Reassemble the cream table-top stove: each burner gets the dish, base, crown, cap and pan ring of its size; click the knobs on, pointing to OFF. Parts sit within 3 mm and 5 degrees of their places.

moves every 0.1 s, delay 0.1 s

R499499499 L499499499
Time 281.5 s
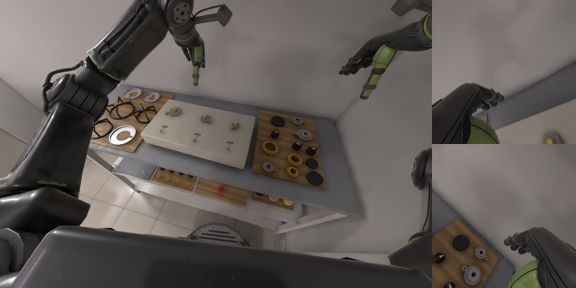C553 R594553343500600499509501600096t515488623i521606624m504606625r487607622l472604602e616564281 L485563373499600500490500400096t515512623i521394624m504394625r487393622l472396602e423550317

hold
Li501500500r500511501l500502501
Li502500500m501500500r500542494l502524507
Lm502500500r502564467l506554496
Li502500500r503551448l507561468
Ll505539455
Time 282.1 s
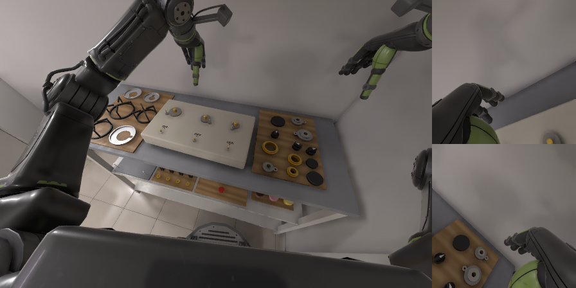C553 R594553343500600499509501600096t515488623i521606624m504606625r487607622l472604602e616564281 L485563373499600500490500400096t515512623i523395624m505394625r488437614l474423609e423550317

Ll501511465
Ll500499483
Lr500500495
B501504498
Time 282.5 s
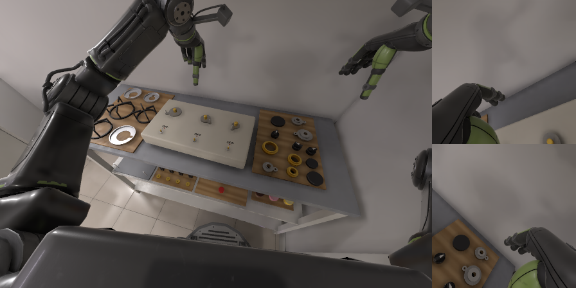C553 R594553343500600499509501600096t515488623i521606624m504606625r487607622l472604602e616564281 L485563373499600500490500400096t515512623i524395624m506394625r490460571l478461563e423550317

B503514494
B505527489
B507539484
B510550480
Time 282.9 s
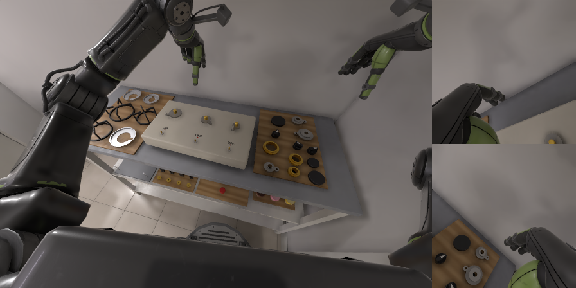C553 R593553344500600499509501600096t515488623i521606624m504606625r487607622l472604602e613564282 L484563374499600500490500400096t515512623i524395624m506394625r490460566l478461560e420550318

B511556478
B512559477
B512557477
B511552478
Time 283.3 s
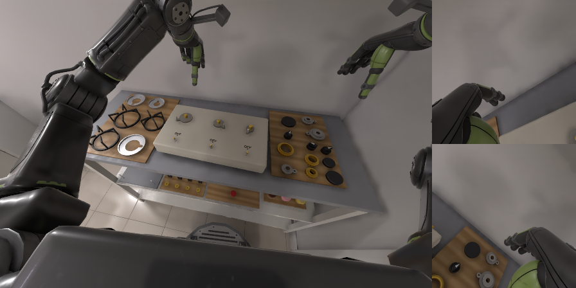C553 R594552344501600499509501600096t515488623i521606624m504606625r487607622l472604602e616564282 L484563374500600500490500400096t515512623i524395624m506394625r490460566l478461560e423550317

B509544481
B506534486
B504522492
hold
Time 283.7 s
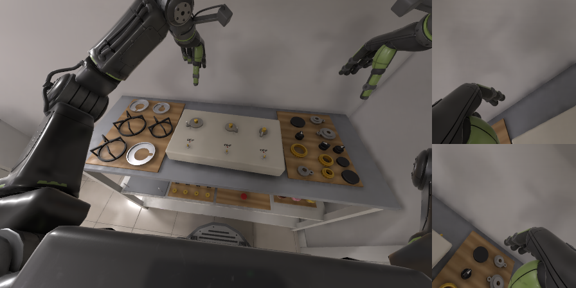C554 R594552343501600499509501600096t515488623i521606624m504606625r487607622l472604602e618564281 L485563373500600500490500400096t515512623i524395624m506394625r490460566l478461560e424550317

hold
R504500498
hold
hold
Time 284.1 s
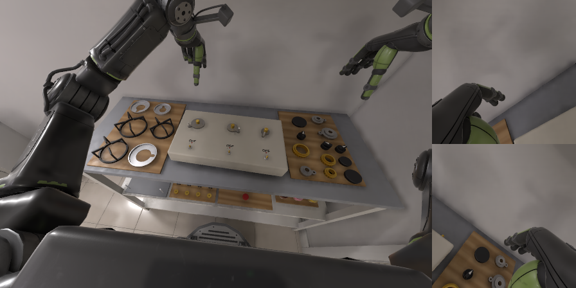C553 R595553343500600499509501600096t515488623i521606624m504606625r487607622l472604602e616564281 L485563373499600500490500401096t515512623i524395624m506394625r490460566l478461560e423550317

hold
hold
hold
hold
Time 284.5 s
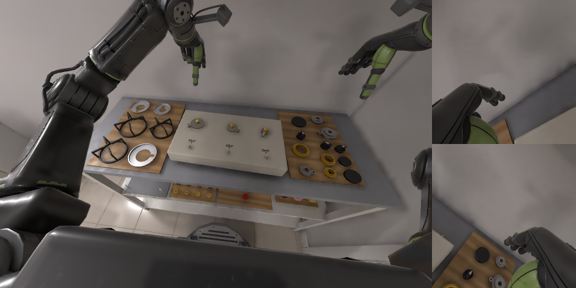C553 R594552343501600499509501600096t515488623i521606624m504606625r487607622l472604602e616564281 L485563373499600500490500400096t515512623i524395624m506394625r490460566l478461560e423550317

R502505494e506501492 L493503495500499500500t500494501i500509501m500507500
R503513488e515503479 L483509492500497500500t500488501i500515501m500512500
R506525479e525504461 L469517486499493500500t500487501i500514500m500512500
R508535471e532503442 L458524480498491500500t500487500i500511500m500512500
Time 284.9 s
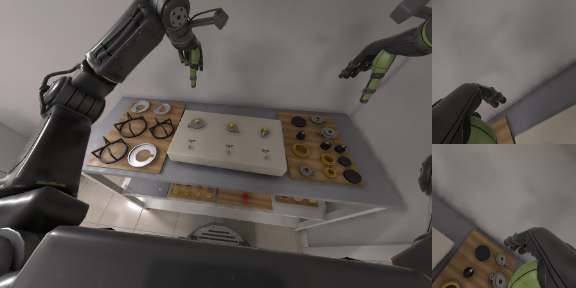C553 R595556341500600499509501600096t515488623i521606624m504606625r487607622l472604602e619565277 L482565372499600500492500400089t515506624i524404626m506400625r490460566l478461560e419552316

R510542466e529502434 L454527477498490500500t500488500i500512500m500512500
R511542466e523498432 L454527478498490500500t500487500i500513500m500512500
R510540469e519479430 L455528479498490500500t500487500i500512500m500512500
R509537471e514452429 L456529480498491499500t500489500i500512500m500512500
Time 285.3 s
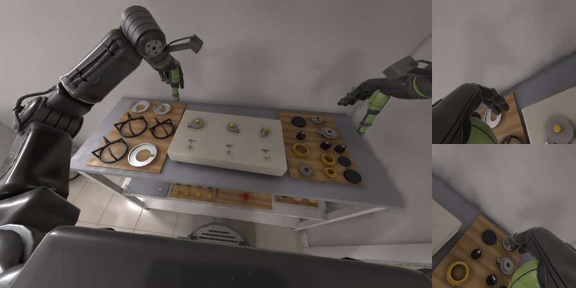C553 R600573329501600500509500600096t515488623i521606624m504606625r487607622l472604602e632565250 L464576363500600498506498400058t515490624i524420625m506416625r490460566l478461560e403559308

R507532475500500501500e505437440 L455529480498491499500t500490500i500512500m500512500
R504523481 L451531478498490500500t500491500i500510500m500512500
R503513488 L449533477498489500500t500490500m500510500
R501505494 L450535477498489500500t500492500i500503500m500505500
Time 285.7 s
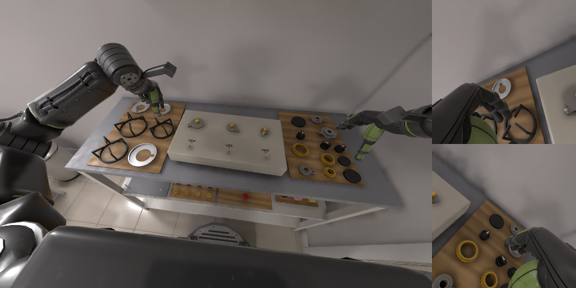C553 R604587319500600500509500600096t515488623i521606624m504606625r487607622l472604602e635543226 L444589354501600495521495402030t515477624i524434626m506431625r490460566l478461560e388564293

R501501498 L452536478498489500500t500496500m500503500
L456537479498489499500i500502499m500502499
L465534483499491499500t500494498i499504499m500505498r500499498l501500498
L480527490499495500500t500499500i499500500m501500500r500499500l500500499
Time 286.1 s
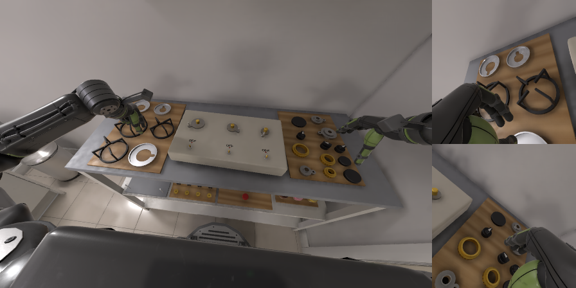C553 R604588318500600500509500600096t515488623i521606624m504606625r487607622l472604602e635540224 L424605345503600493536492407018t515470625i524437625m506437625r490460566l478461560e375563273

L493519496i500499501
Lm500498501r500500501l500500501
L500502500
hold
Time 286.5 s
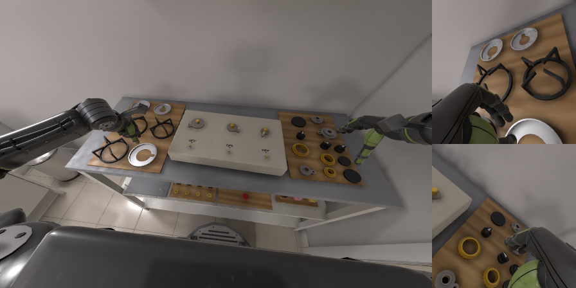C553 R604588318500600500509500600096t515488623i521606624m504606625r487607622l472604602e635540224 L419614342503600492540491409017t515469624i524438626m507437625r490459566l478461559e373562268

hold
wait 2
R499498499 L500498499
hold
hold
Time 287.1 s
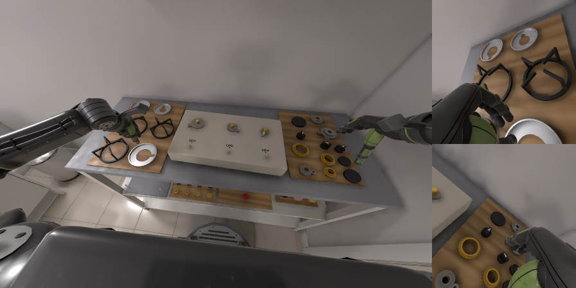C553 R604588318500600500509500600096t515488623i521606624m504606625r487607622l472604602e635540224 L419614342503600492540491409017t515469624i524438626m506437625r490459566l479461560e373562268

hold
L495508505
L491517511
L492522511
L494522508
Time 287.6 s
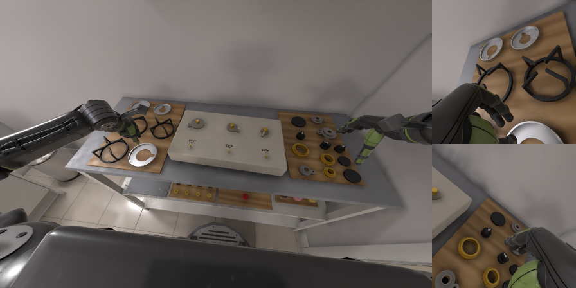C553 R604588318500600500509500600096t515488623i521606624m504606625r487607622l472604602e635540224 L417618344503600492540491409017t515469624i524438626m506437625r490459566l479461560e373564269

L497521504
L499518500
L500510498
hold
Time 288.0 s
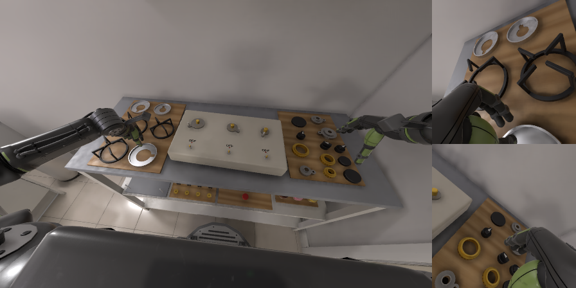C553 R604588318500600500509500600096t515488623i521606624m504606625r487607622l472604602e635540224 L416627346503600492540491409017t515469624i524438626m506437625r490459566l479461560e375567270

hold
hold
L500500500
L500503500
L500505499
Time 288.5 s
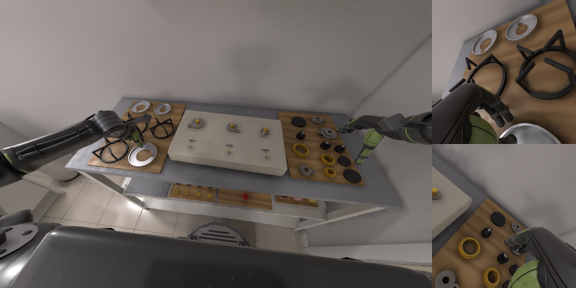C553 R604588318500600500509500600096t515488623i521606624m504606625r487607622l472604602e635540224 L416628346503600492540491409017t515469624i524438626m506437625r490459566l479461560e375567270

L500505499
L500504499e500498501
L500505499
L500499499i500499500
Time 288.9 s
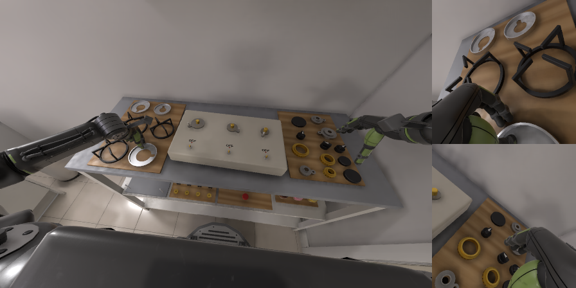C553 R604588318500600500509500600096t515488623i521606624m504606625r487607622l472604602e635540224 L416630346503600492540491409017t515470625i524438626m506437625r490460566l479461560e375567270

hold
hold
hold
hold
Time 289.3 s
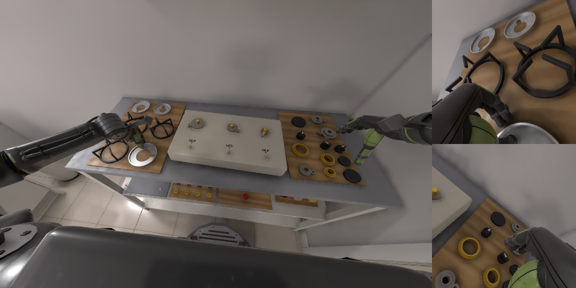C553 R604588318500600500509500600096t515488623i521606624m504606625r487607622l472604602e635540224 L416630346503600492540491409017t515470625i524437626m506437625r490460566l479461560e375567270

hold
hold
L499500500
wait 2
L499499499
Lt500499500
L499500499
L499501499t500494500i500506500m500505500
hold
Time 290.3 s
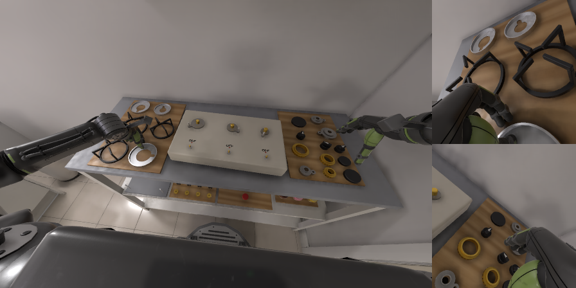C553 R604588318500600500509500600096t515488623i521606624m504606625r487607622l472604602e635540224 L416630346503600492540491409017t515469625i524437626m506437625r490460566l479461560e375567270

L499502499t500494500i500506500m500505500
L499503500t500493499i500506499m500505500
Lt500493499i500506500m500505500
Lt500492499i500506500m500505500
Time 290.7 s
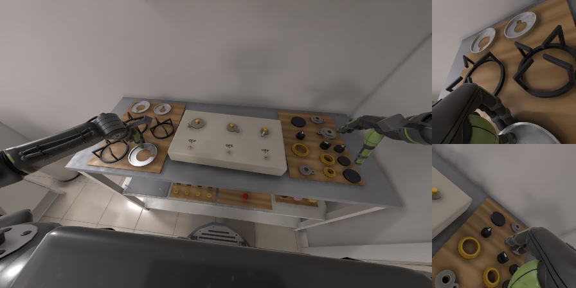C553 R604588318500600500509500600096t515488623i521606624m504606625r487607622l472604602e634540224 L415630347504600492540491409007t515466625i524445626m506444625r490460566l479461560e374567270

Lt500492499i500500499m500503500
Lt500495499i499503499m500501499
Lt501484494i497509496m500506496r500500498l500500499
Lt503472487i496516494m499513493r500500497l500500497
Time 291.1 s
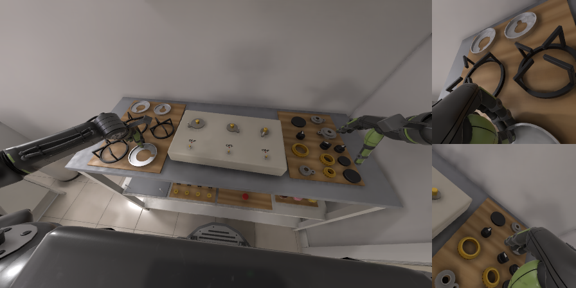C553 R604588318500600500509500600096t515488623i521606624m504606625r487607622l472604602e634540224 L415630347504600492540491409001t515462625i524446626m506446626r490460566l479461560e374567270

Lt505466481i495520491m498517490l501500497
Lt505468482r500500497
L500501499t505468482r500500497l501499498
L500500499i495519491l500500498
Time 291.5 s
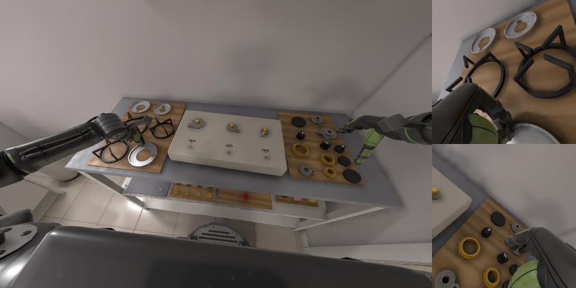C553 R604588318500600500509500600096t515488623i521606624m504606625r487607622l472604602e634540224 L415630347504600492540491409000t515458624i523448626m507448624r490460563l479461557e374567270

L500499499m497515491r500500497l500500498
L500498499r500500497l500500498
L500496499
L500493499t504470484i495516492m498514492r500499497l500499498
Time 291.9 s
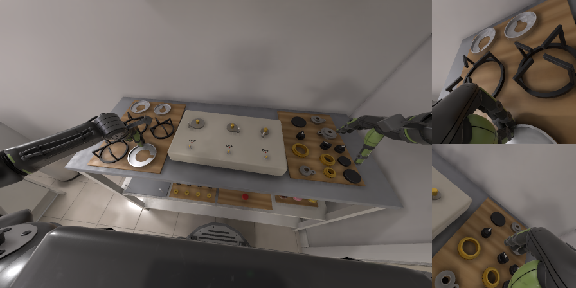C553 R604588318500600500509500600096t515488623i521606624m504606625r487607622l472604602e635540224 L416630346503600492540491409000t515458624i524449626m507448624r491460559l479460554e375567270

L500491499t503477489i496513494m498511494l500499498
L500487499
L500470500r499499499l500499499
L501453500500501500500t504473487i496514494m501512494l500499499
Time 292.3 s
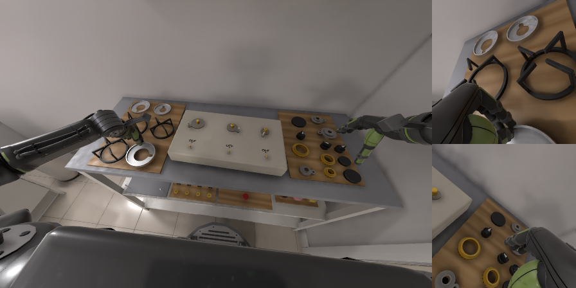C553 R604588318500600500509500600096t515488623i521606624m504606625r487607622l472604602e635540224 L416626346503600492540491409000t514459624i524449625m504448624r491459557l479459552e374566269

L507451500500510500500t505470485i495516493m501513493r499499499
L514459500500521500500t505467482i494517492m499515491r500499499
L523471502499528500500i493515492m497516490
L530479504499531500500i493514493
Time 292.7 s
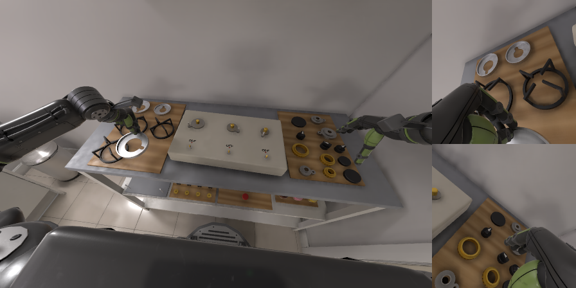C553 R604588318500600500509500600096t515488623i521606624m504606625r487607622l472604602e635540224 L420607347501600492521492403000t514459624i525451625m505448625r490458556l478458551e373561269

L534485504500532500500r500499500
L535487504500532499500
L536489504500532499500
L536490504500532500500
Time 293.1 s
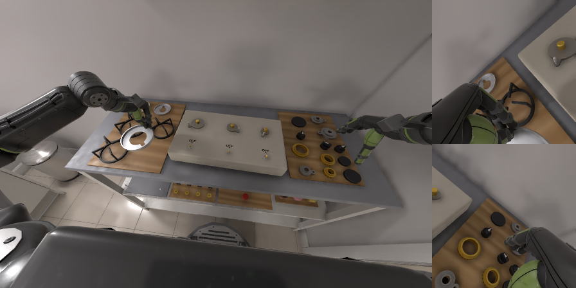C553 R604588318500600500509500600096t515488623i521606624m504606625r487607622l472604602e635540224 L434601349498600491474491404000t514459624i526452625m507448625r490457556l478458551e376563275

L536491503500532500500t507466482
L536492503500532500500
L537493504500532500500
L537494504500532500500
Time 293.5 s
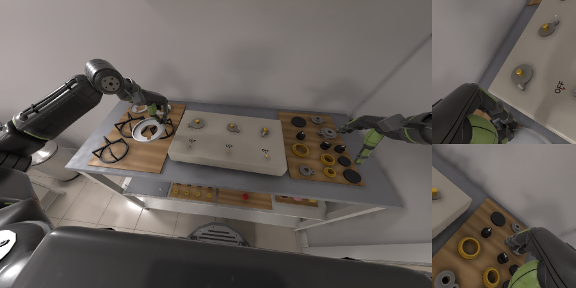C553 R604588318500600500509500600096t515488623i521606624m504606625r487607622l472604602e635540224 L450598351494600493433491427000t515459624i526452625m507448625r490457556l478458551e383566285

L536494503500532500500
L536496503500532500500
L536497503501532499500t507466481i493515492
L536498503501532499500
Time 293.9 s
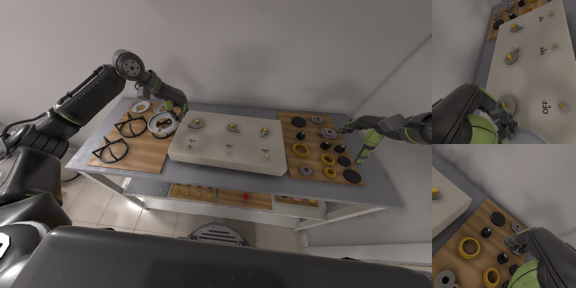C553 R604588317500600500509500600096t515488623i521606624m504606625r487607622l472604602e634540223 L466596354492600497406491466000t515459624i526451625m507448625r490457556l478458551e394569298

L536500503500532500500
L536502503500532500500
L532507503501530500500
L527510502501527500500
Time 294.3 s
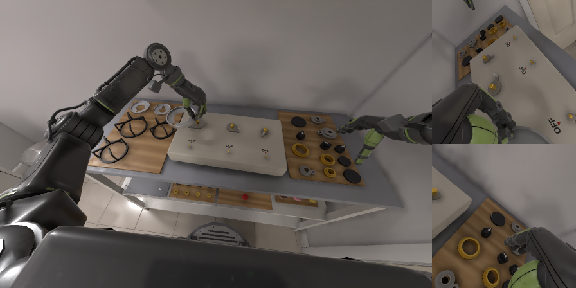C553 R604588317500600500509500600096t515488623i521606624m504606625r487607622l472604602e634540223 L481597356492600501401492513000t515459624i523450625m507448624r490457556l478458551e411570310

L516512501500520500500
L506510500500511500500
L500506499501505500500
hold
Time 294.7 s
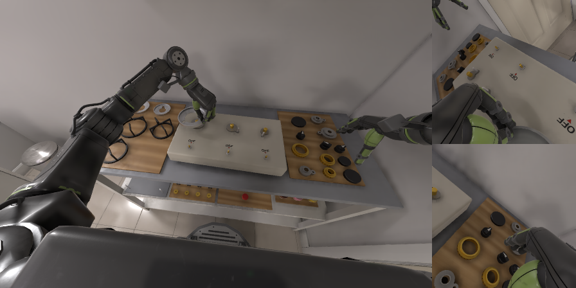C553 R604588317500600500509500600096t515488623i521606624m504606625r487607622l472604602e634539223 L488602357492600503408492537000t515459624i523450625m507448624r490457556l478458551e422570314

hold
hold
L503501499500506502500
L506504499499512503500
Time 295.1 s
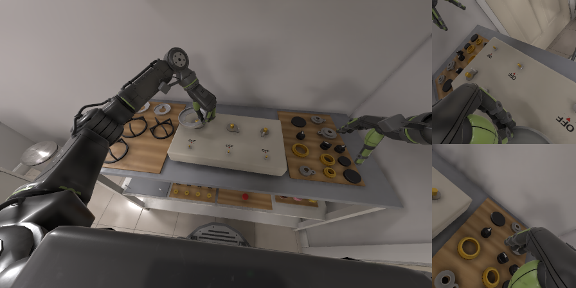C553 R604588317500600500509500600096t515488623i521606624m504606625r487607622l472604602e634539223 L488603357492600504408491539000t515459624i523450625m507448624r490457556l478458551e422571315

L507506499499511503500e516494506
L504507499500508502500
L501510499
L499512499
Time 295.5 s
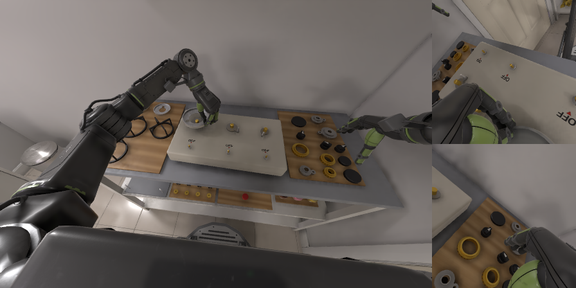C553 R604588317500600500509500600096t515488623i521606624m504606625r487607622l472604602e634539223 L490605357489599504415488552000t515459624i523450625m507448624r490457556l478458551e428569317

L499514499
L499512499
L500510499
L499507499
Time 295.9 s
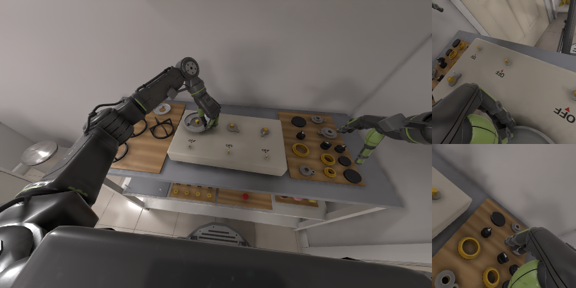C553 R604588317500600500509500600096t515488623i521606624m504606625r487607622l472604602e634539223 L490612357489599504415488552000t515459624i523450625m507448624r490457556l478458551e429572316

L499504499
hold
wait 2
L499499499500501500500
Lt504482493i498509497m498508496
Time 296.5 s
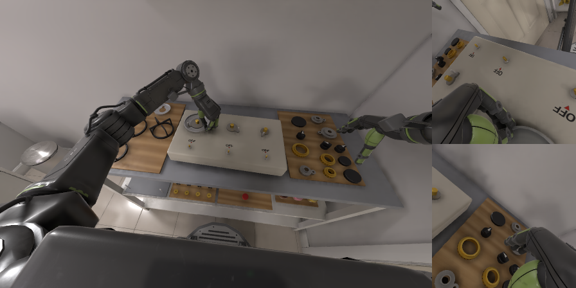C553 R604588317500600500509500600096t515488623i521606624m504606625r487607622l472604602e634539223 L490613357489599504415488552000t515459624i523450625m507448624r490457556l478458551e429573316

L499498499t500499500i500501500m500501500
Lt500502500i500498500m501498500
Lt500504500i500494501m501496500
Lt501506500i500489500m500492500r500501502l500501501
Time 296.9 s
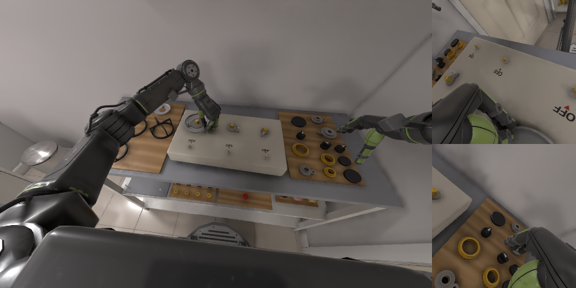C553 R604588317500600500509500600096t515488623i521606624m504606625r487607622l472604602e634540223 L490613357489599504416488553000t514462625i524450626m507447625r490457556l478458551e429572316

Lt501507500i501487500r500500504l501503503
Lt500504500i500489500r500501505l500501504
Lt500501500i500497499m499498500r500503505l500501503
Lr500503504l500500502
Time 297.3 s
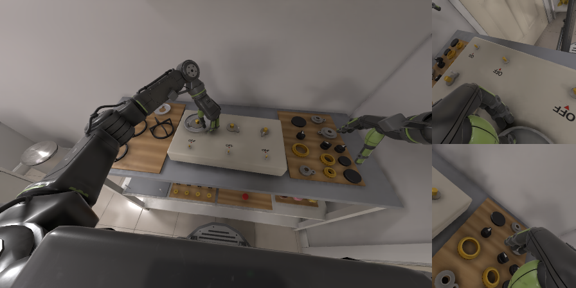C553 R604588317500600500509500600096t515488623i521606624m504606625r487607622l472604602e634540223 L490613357489599504416488553014t515468624i524438626m507440625r490457560l478460554e429572316

Lr500502503l500500503
L498499499r500500502
Lr500500502l500500503
hold
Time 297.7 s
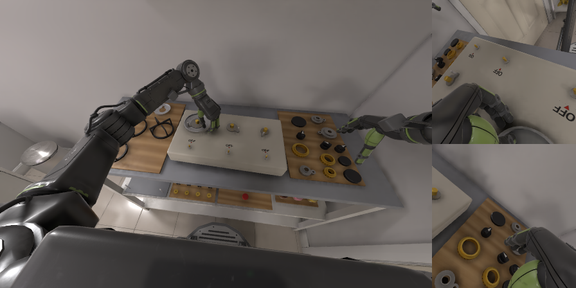C553 R604588317500600500509500600096t515488623i521606624m504606625r487607622l472604602e634540223 L490613357489599504416488553013t515468624i524439625m506439625r490460564l478460557e429572316

Lr500500502l501500501
L499498499t500502500i500498500m500498500l501500501
L499491499
L498482499500499500500
L494470500500496500500
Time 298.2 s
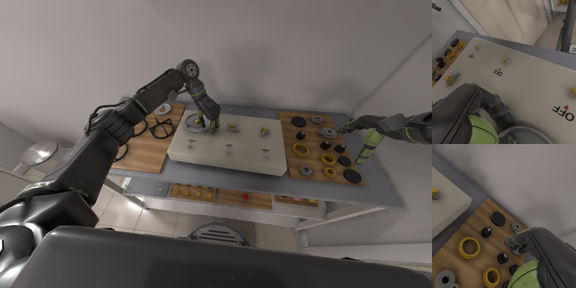C553 R604588317500600500509500600096t515488623i521606624m504606625r487607622l472604602e634540223 L490612357489599504416488553016t515469624i524438625m506438625r490460566l479460559e429572316

L487463502500491500500
L471472506500485500500
L457487510501480499500
L450499511500477499500e460500484
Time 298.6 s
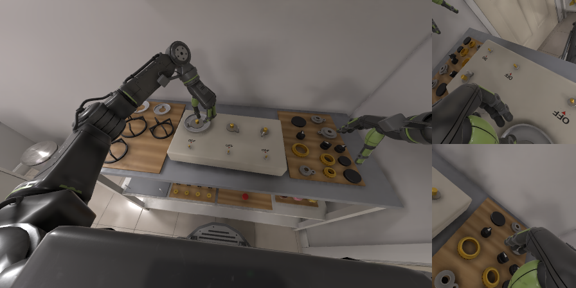C553 R604588317500600500509500600096t515488623i521606624m504606625r487607622l472604602e634540223 L484599358488599503410488541017t515469624i524437625m506437625r490460566l479460559e423567316

L449504511500477499500e462501482
L450507512500477499500e466503481
L452509511500477500500e470503481
L452511511500477500500e472502481
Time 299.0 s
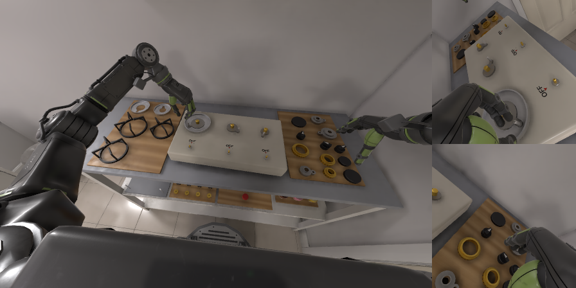C553 R604588317500600500509500600096t515488623i521606624m504606625r487607622l472604602e634539223 L463601363490599499401490508017t515469624i524437625m506437625r490460566l479460559e407568308

L452512511501478500500
L455514510501479500500
L459514509501481500500
L471512506500486500500
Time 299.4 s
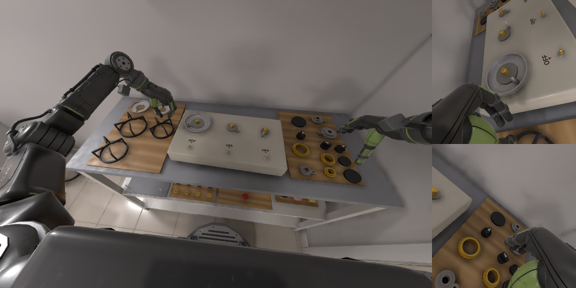C553 R604588317500600500509500600096t515488623i521606624m504606625r487607622l472604602e634539223 L443606368490599496404490475017t515469624i524437625m506437625r490460566l479460559e396569300

L484508504500491500500
L494504501
L498501500501499500500
hold
